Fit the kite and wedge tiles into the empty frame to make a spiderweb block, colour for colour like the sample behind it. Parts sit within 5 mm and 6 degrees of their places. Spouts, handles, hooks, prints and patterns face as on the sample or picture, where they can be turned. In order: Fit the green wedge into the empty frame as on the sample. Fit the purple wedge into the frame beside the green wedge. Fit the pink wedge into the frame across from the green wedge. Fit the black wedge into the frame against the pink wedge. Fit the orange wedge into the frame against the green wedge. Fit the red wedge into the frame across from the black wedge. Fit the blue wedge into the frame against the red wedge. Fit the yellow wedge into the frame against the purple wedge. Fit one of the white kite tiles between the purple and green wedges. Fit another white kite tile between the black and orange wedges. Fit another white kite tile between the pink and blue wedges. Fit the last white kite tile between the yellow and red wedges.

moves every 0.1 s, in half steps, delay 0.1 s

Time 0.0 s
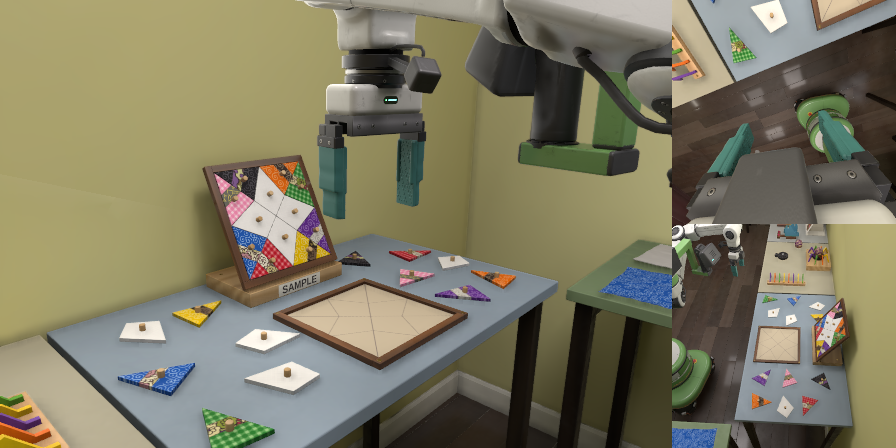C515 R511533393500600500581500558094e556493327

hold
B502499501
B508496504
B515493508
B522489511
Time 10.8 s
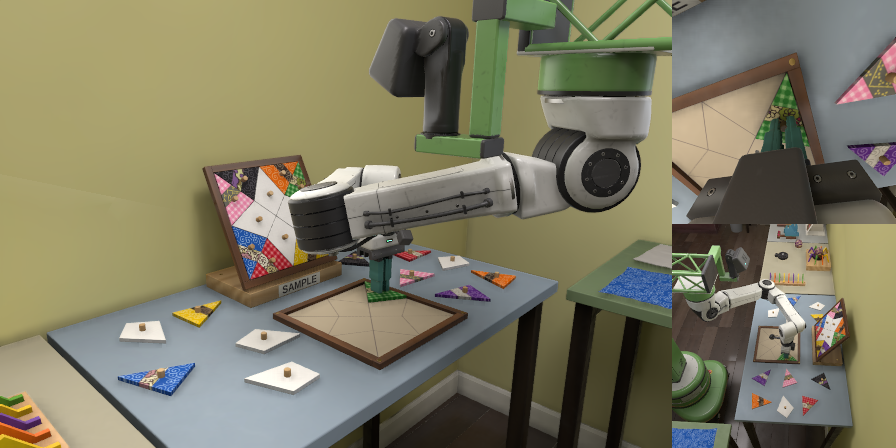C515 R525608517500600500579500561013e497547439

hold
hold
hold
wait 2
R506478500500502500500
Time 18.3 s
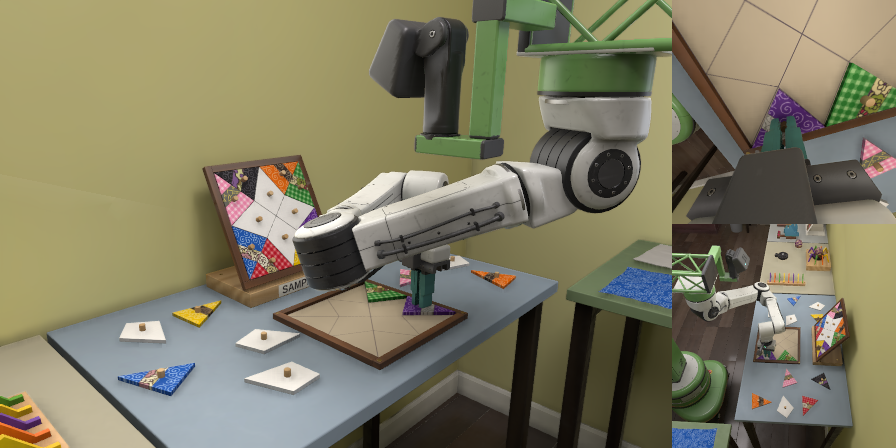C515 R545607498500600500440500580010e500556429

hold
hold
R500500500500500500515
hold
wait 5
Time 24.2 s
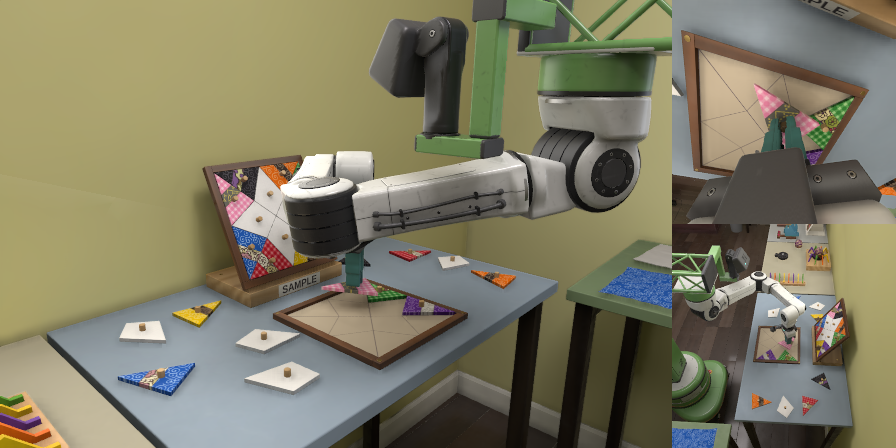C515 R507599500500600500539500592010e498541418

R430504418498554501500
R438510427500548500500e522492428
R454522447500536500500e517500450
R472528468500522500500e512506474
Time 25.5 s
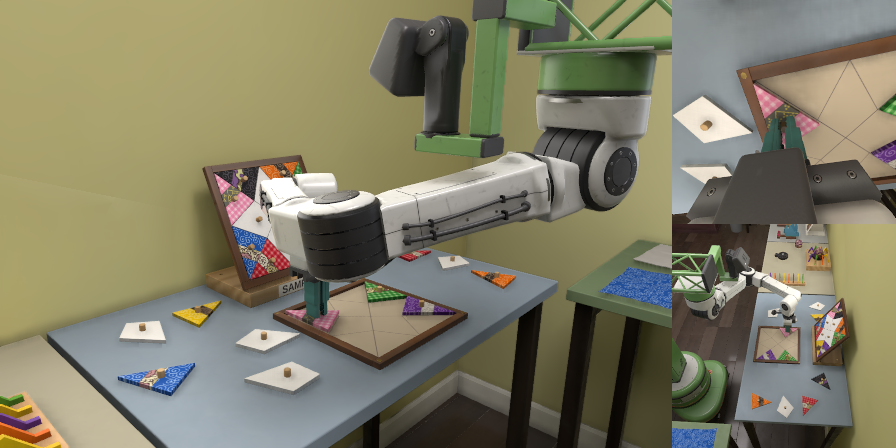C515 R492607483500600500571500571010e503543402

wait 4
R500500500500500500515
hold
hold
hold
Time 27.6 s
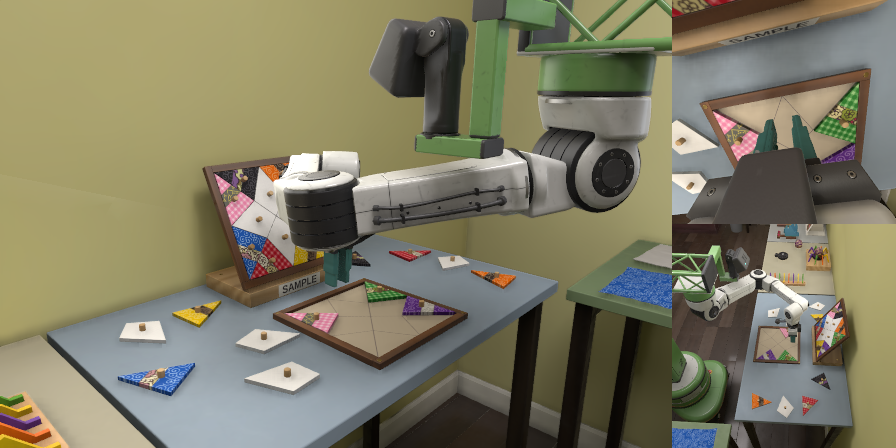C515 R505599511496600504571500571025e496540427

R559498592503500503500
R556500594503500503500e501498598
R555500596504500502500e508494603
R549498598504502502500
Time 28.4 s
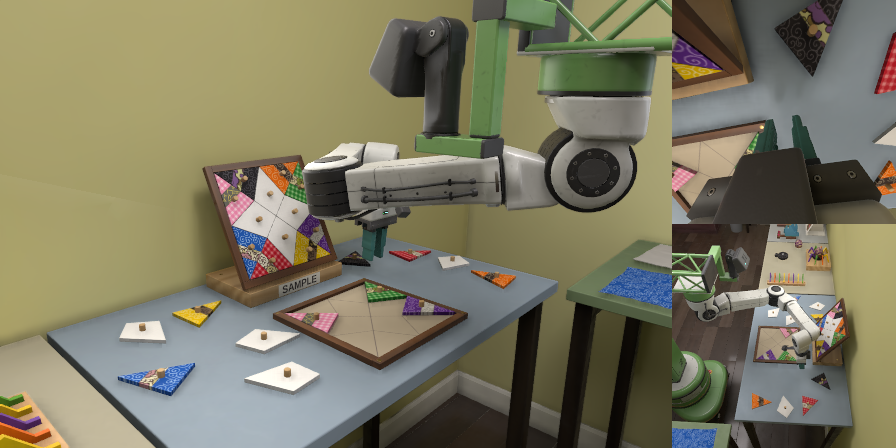C515 R524599552493599507571500570025e502540470

R482498604504500502500e537490585
R464500595505500503500e535492570
R454506581e533494559
R455514558504500505500
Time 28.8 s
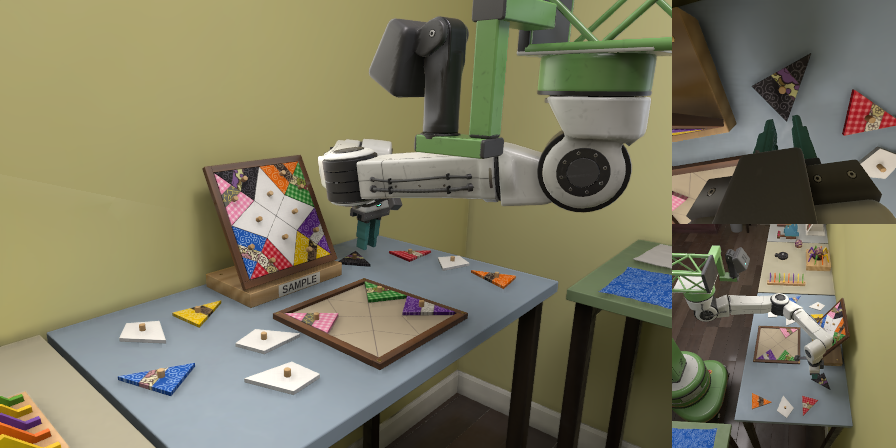C515 R518599573491599509571500570025e510538486

R467520535
R482516516
hold
hold
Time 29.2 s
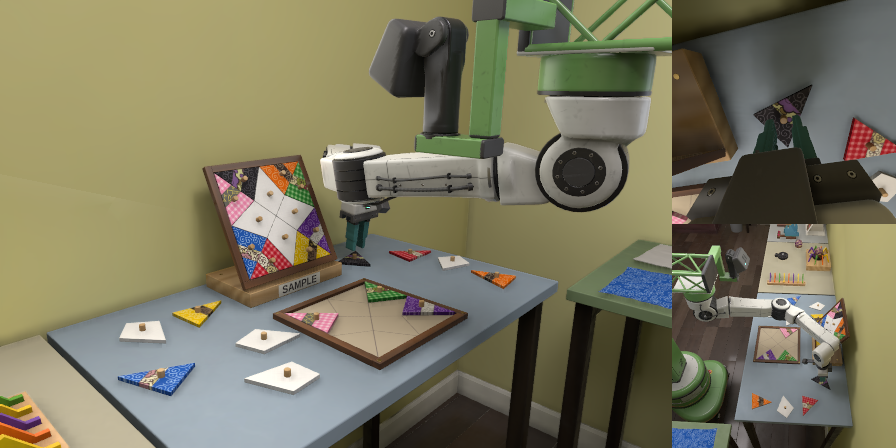C515 R514602577490599510571500570025e513540489

R499498498501500502500
hold
hold
R500512500
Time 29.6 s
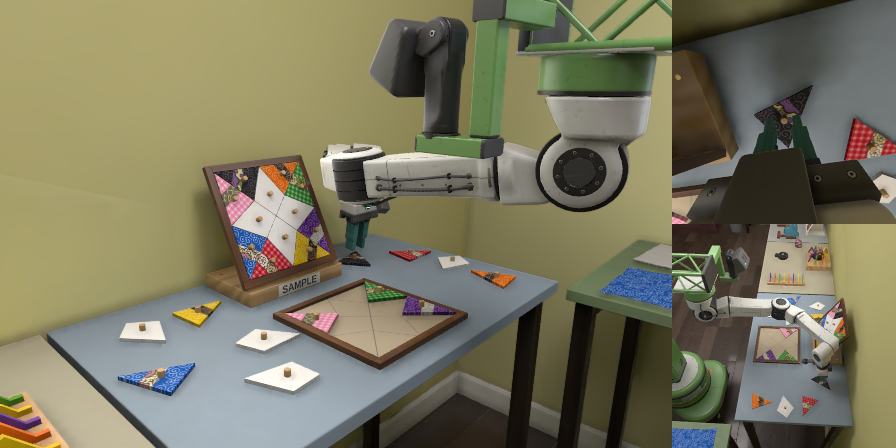C515 R513602577489599510571500570025e512540489

R500526500
R500532500
R499526498
R499516498
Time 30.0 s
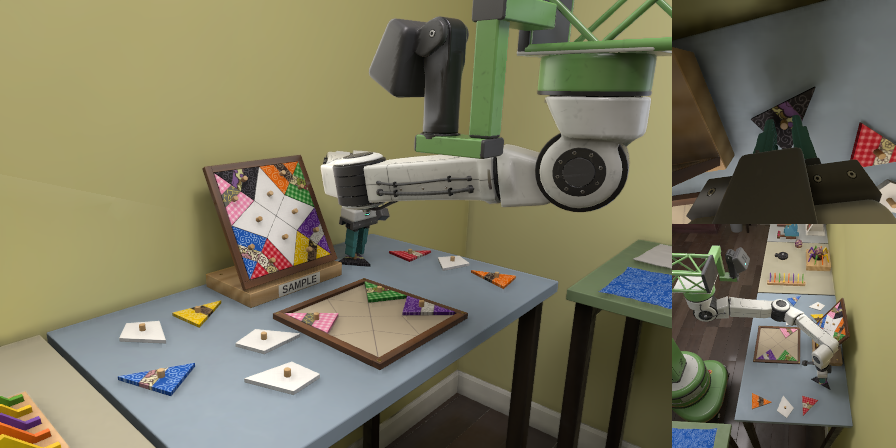C515 R513608577489599510571500570025e513543489

hold
hold
R500498500500500500476
hold
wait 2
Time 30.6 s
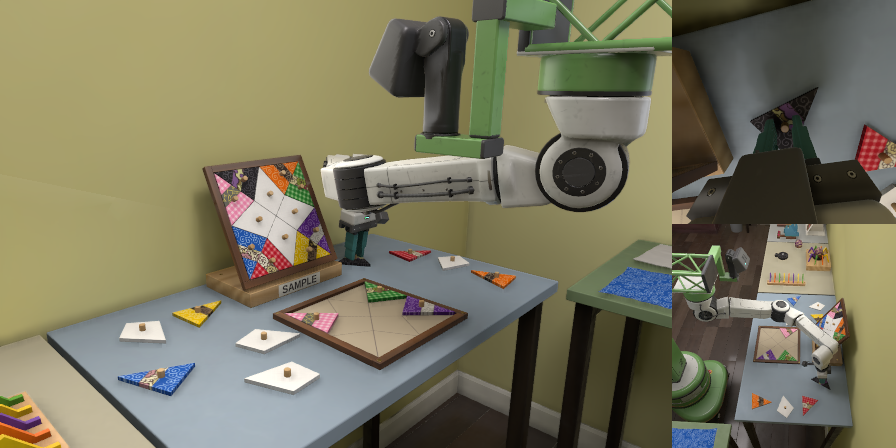C515 R513609577489599510571500570021e513543489

hold
hold
hold
hold
R503478497502498499500
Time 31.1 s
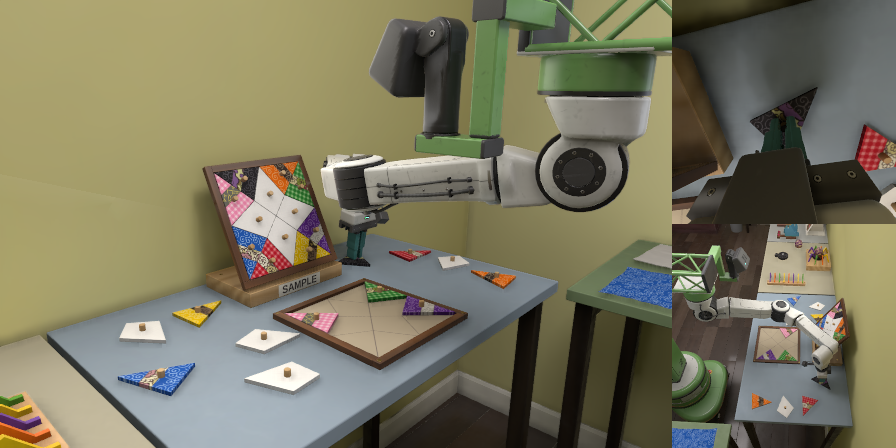C515 R513609577489599510571500570010e513543489

R509458492502492499500
R525450468500476500500e480472477
R545458442500456500500e474474467
R549476417500440500500
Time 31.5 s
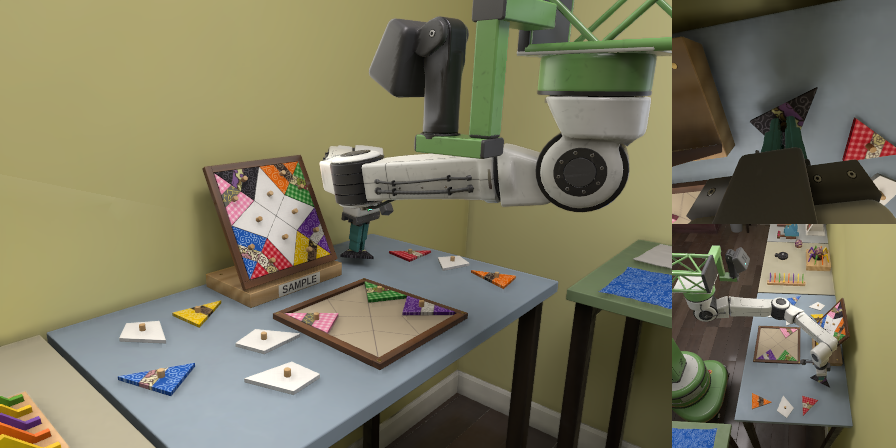C515 R517601573488599510562500579010e509539484

R546492401499432498500
R536500389499428498500
R523500387499428498500e472514432
R505500384499428498500e472512423
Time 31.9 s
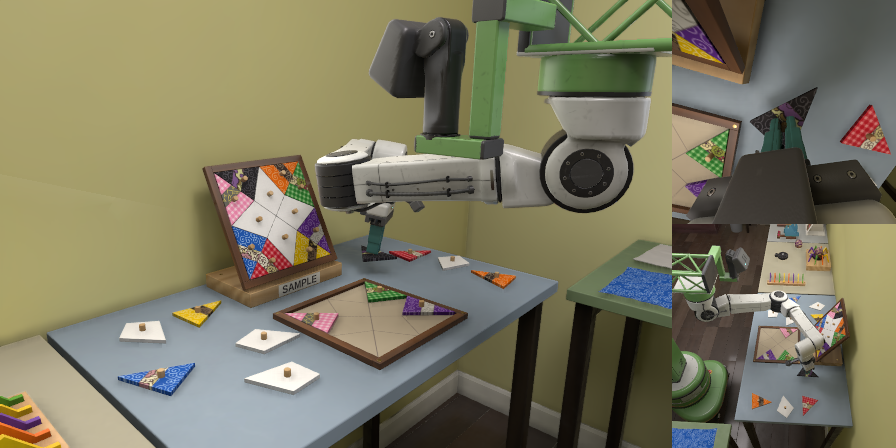C515 R525599552485599504518499598010e503541471

R489500385499428498500e474514416
R472500386499428498500e478520408
R457500391499428498500e479496407
R444500397499428498500e482482404
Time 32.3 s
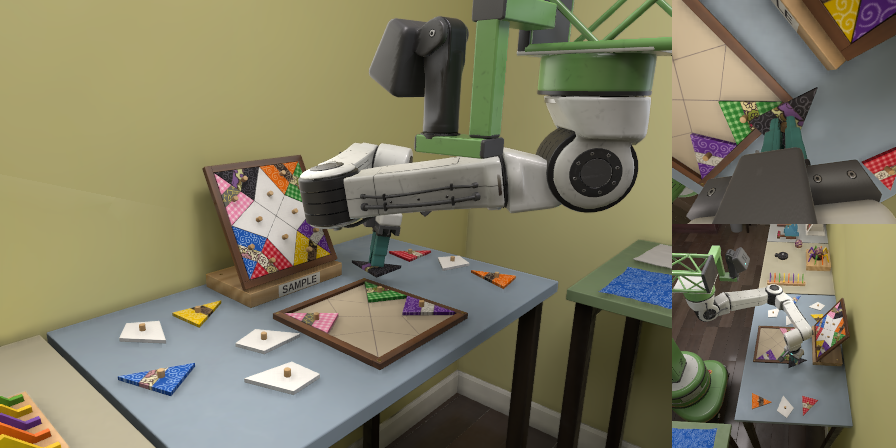C515 R522599528486599496466499594010e498543452

R435500405499428498500e489490406
R428500412499428498500e496500410
R422500420499430498500e501506416
R420504430500434500500e505506429
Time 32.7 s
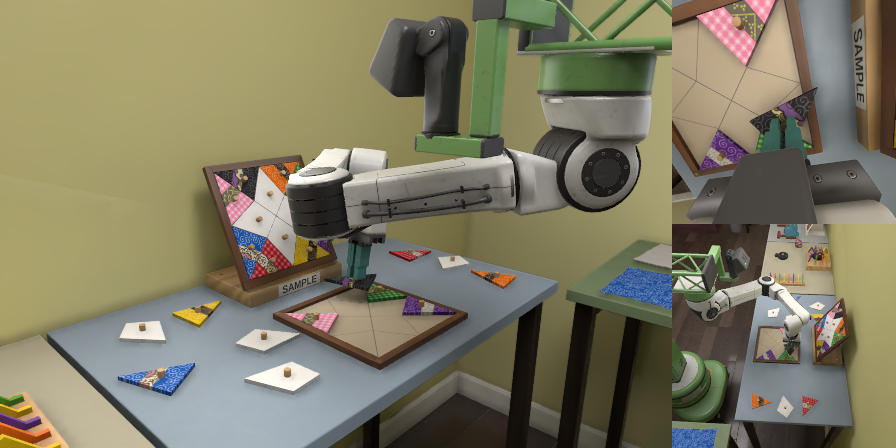C515 R507599509490599489423500564010e496542432

R423510443498440501500
R443520459498456501500
R465526475500474500500
R485520489500488500500
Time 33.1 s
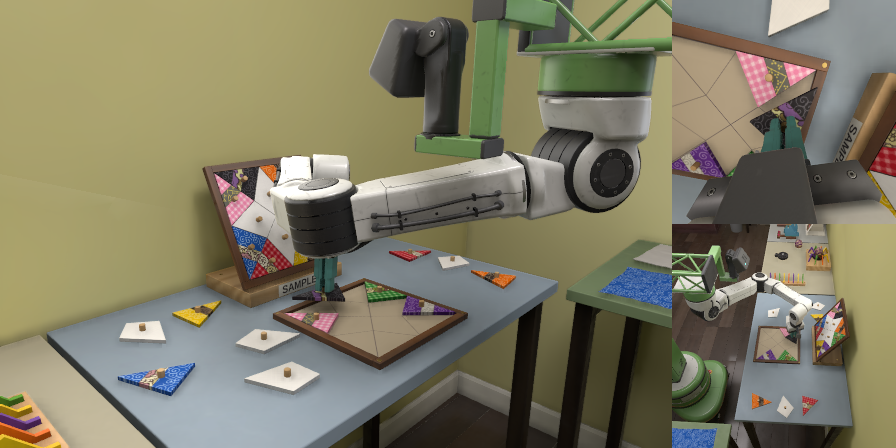C515 R494602498496599486405500531010e498545423

hold
hold
R500498500
hold
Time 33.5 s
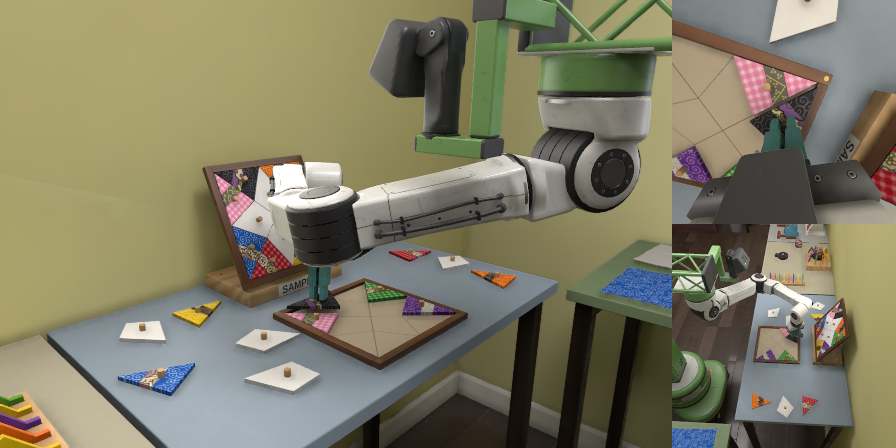C515 R492604497496599486404500528010e498545423

R498504501
R498514501
R497518500
R495514497
R495508497
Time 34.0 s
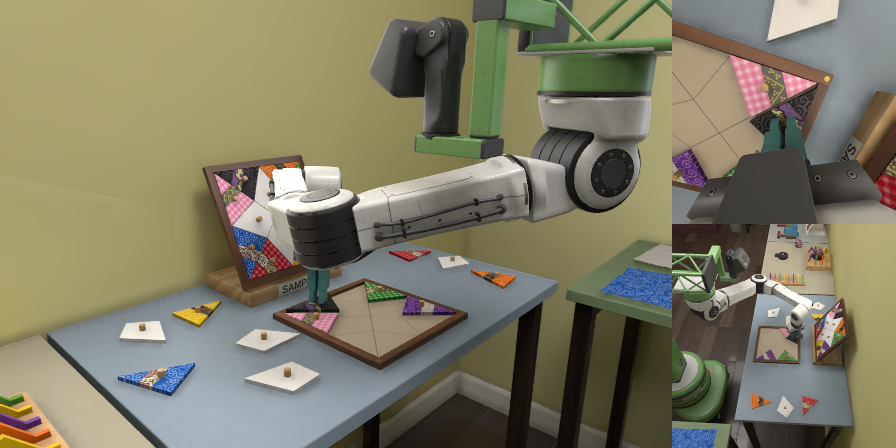C515 R492606497496599486404500528010e498547423

hold
hold
hold
R500500500501500502515
hold
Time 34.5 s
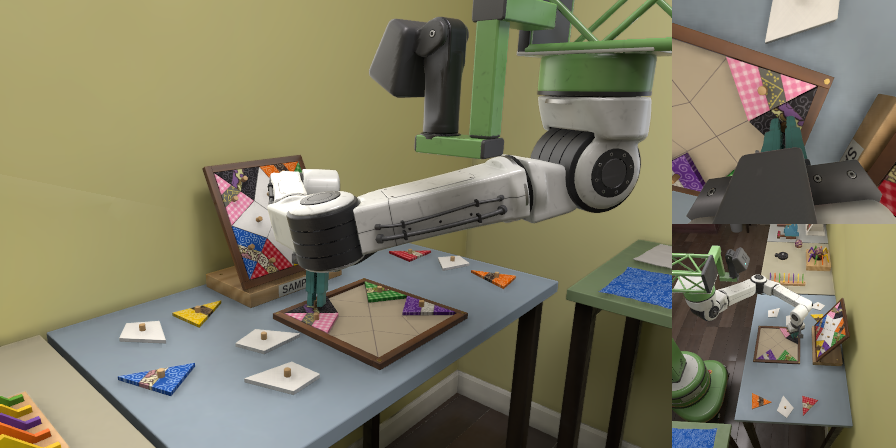C515 R491607497496599486404500528010e498547423

hold
hold
hold
hold
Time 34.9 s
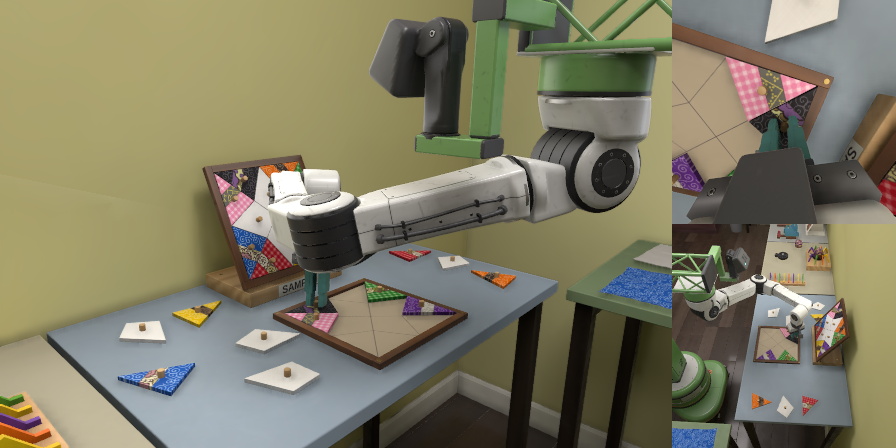C515 R491607497496599486404500528024e498547423

hold
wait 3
R504480502500502500500
R511462506502504499500e496480501
R537458518503512497500e494476511
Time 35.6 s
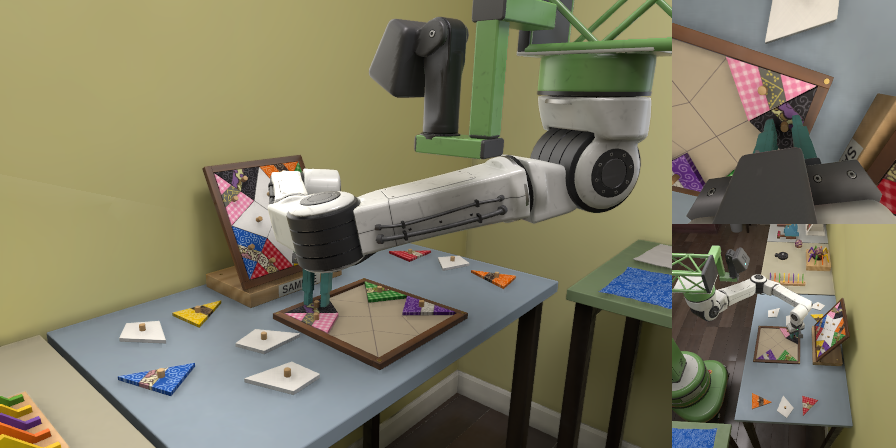C515 R492605497496599486404500529025e498545423

R565466531504522499500
R585480540503528500500
R595492542502532499500
R599498543503534497500e498506555
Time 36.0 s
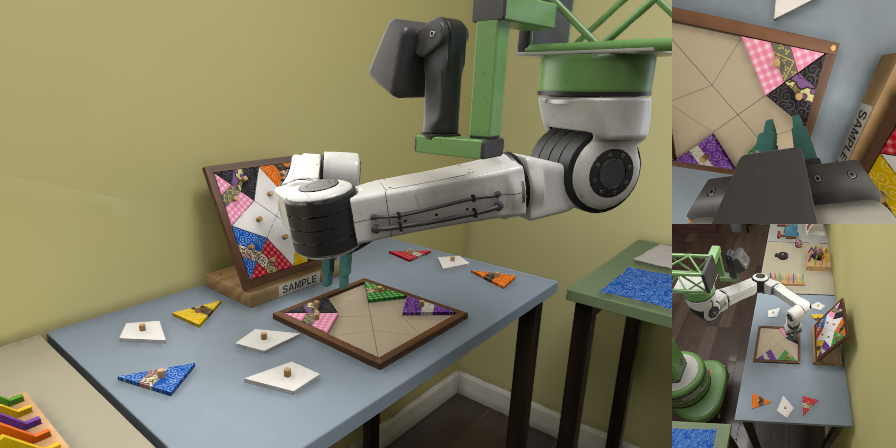C515 R506599504494599490410499544025e497544430

R599500543503532497500e500504564
R598500545503532497500e501504568
R598500545503532497500e505508573
R599500543503534497500e509510577
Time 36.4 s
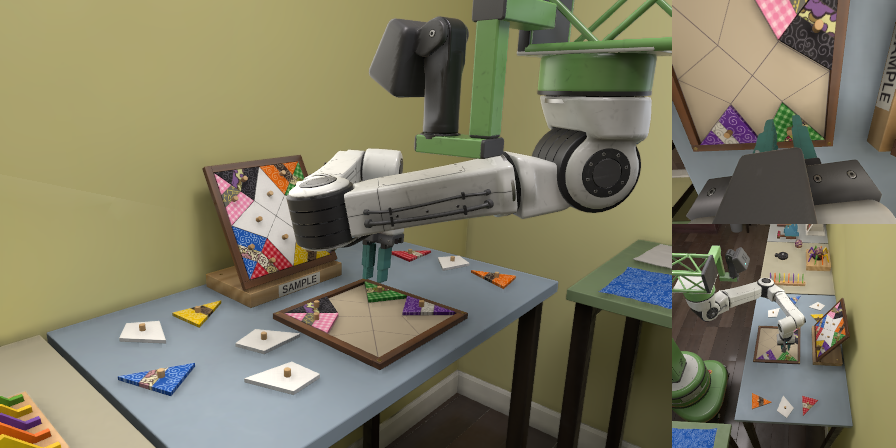C515 R527599513494600493424500565025e497545444

R599500543503534497500e513508582
R599500543502532496500e518506588
R598498545502532496500e524504591
R599500546502532496500e531506593
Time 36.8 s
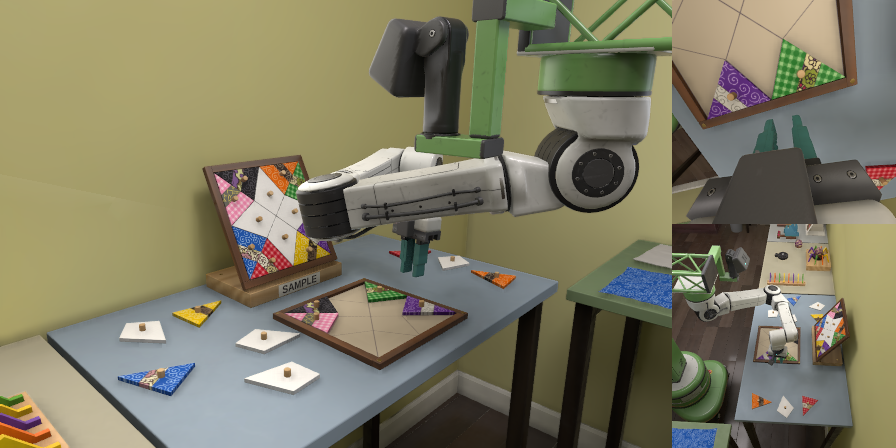C515 R548599522494600496441500581025e501547463

R601500545503532497500e536504593
R599500543503534497500e540500590
R599500543502534496500
R599498543502532496500
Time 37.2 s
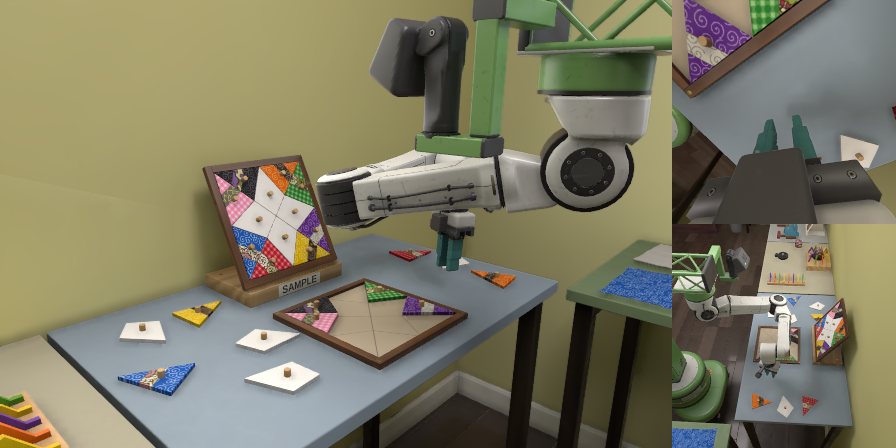C515 R569599532495600499463500593025e510547482

R598500542502532496500
R594502540502532496500e559498576
R584506538500528497500e555496566
R563514527500520497500e542504545
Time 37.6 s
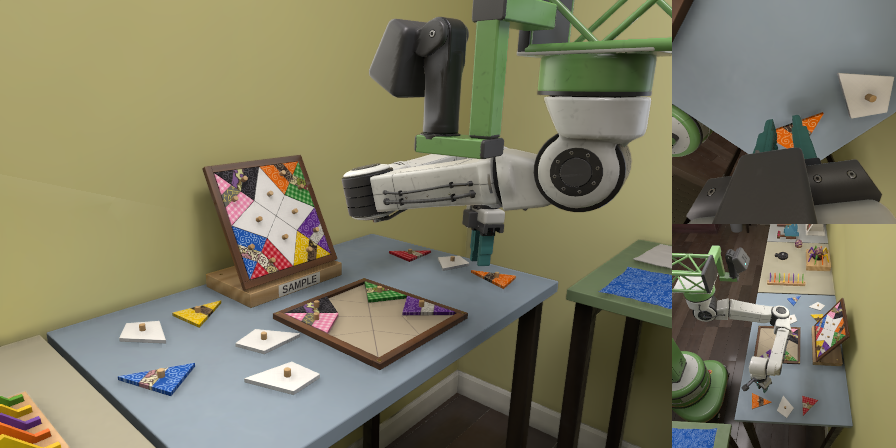C515 R589599541498600500485500599025e522547499

R541522517502512496500
R518516508502506496500
R505506503
R500500500500500500500
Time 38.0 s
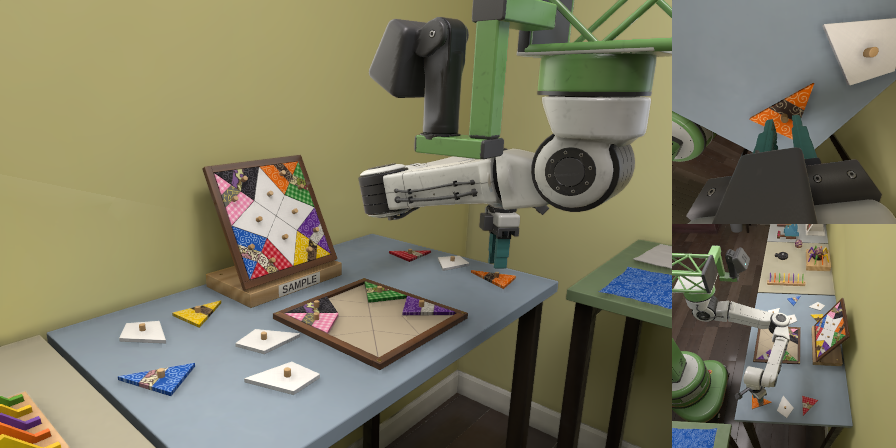C515 R597603544500600500494500600025e526549502

hold
hold
R500512500
R502524499
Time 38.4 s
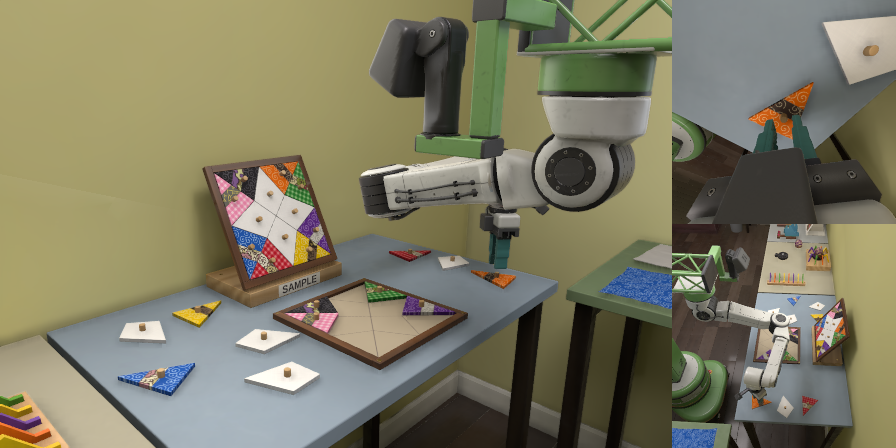C515 R597603544500600500494500600025e526550502

R500528497
R499526498
R500516500
hold
